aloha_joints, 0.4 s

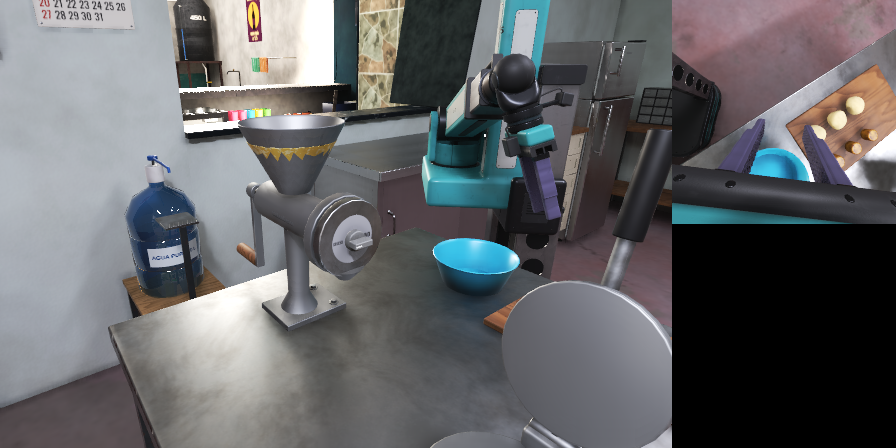R joints -91 106 88 19 -99 91, -53 613 166, -33 11 -94, -6 99 14, 59. Torso joints 627. Camera 242 1463 445, 14 -92 -36, -99 -14 -1
[-1.595, 1.854, 0.088, 0.340, -1.723, 1.581, 0.46, 0.627]

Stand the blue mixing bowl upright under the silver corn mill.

[-1.336, 1.787, 0.036, 0.634, -1.721, 1.298, 0.46, 0.627]
